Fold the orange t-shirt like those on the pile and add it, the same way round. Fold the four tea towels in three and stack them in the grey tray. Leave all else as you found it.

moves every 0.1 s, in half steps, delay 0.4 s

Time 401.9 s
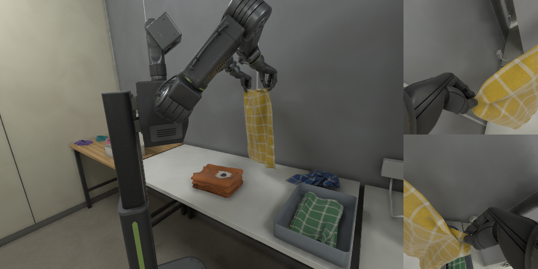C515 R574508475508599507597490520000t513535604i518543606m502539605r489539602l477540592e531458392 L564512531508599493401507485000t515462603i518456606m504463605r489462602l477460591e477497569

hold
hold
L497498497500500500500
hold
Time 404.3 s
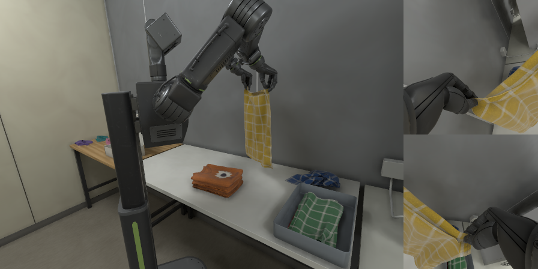C515 R574509473508599507598491520000t513535604i518543606m502539605r489539602l477540592e531458391 L565509531509600501402509484000t515462603i518456606m504463605r489462602l477460591e478492567

B504497435
B504497429
L497498497 B504497424
B504497421
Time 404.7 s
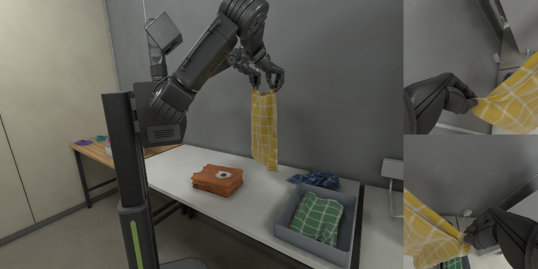C515 R577509459508599506599491509000t513535604i518543606m502539605r489539602l477540592e527458383 L574509516509600500401509495000t514462603i518456606m504463605r489462602l477460591e490492563

B504497420
B504497420
B504497422
B504497427
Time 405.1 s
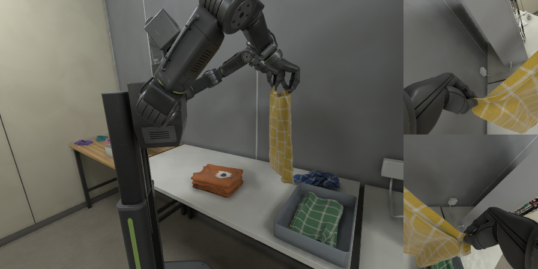C515 R580509430509599504599491488000t513534604i518543606m502539605r489539602l477540592e514458367 L589509487509600499402509516000t514462603i518456606m504463605r489462602l477460591e515492551

B504498433
B504498441
B503498450
B502498460
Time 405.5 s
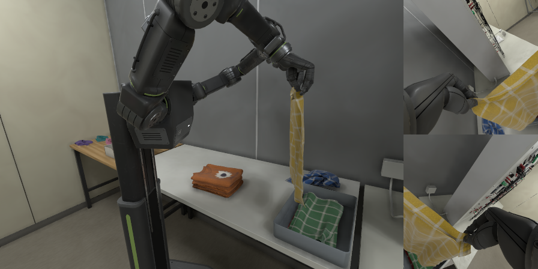C515 R574509395510599502592491463000t513535604i518544606m502539605r489539602l477540592e492458350 L597509448508600496409509541000t514462603i518456606m504463605r489462602l477460591e545492526

B502499471
B501500483
hold
hold
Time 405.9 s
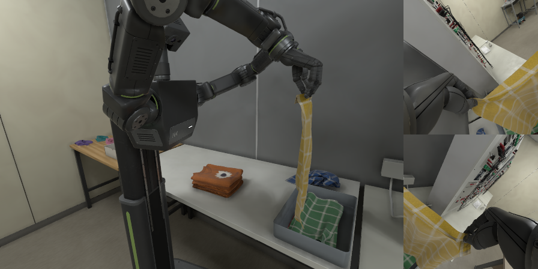C515 R567509377510599500586491450000t513535604i518544606m502539605r489539602l477540592e481458345 L598509426507600495416509553000t514462603i518456606m504463605r489462602l477460591e556492513

hold
hold
hold
hold
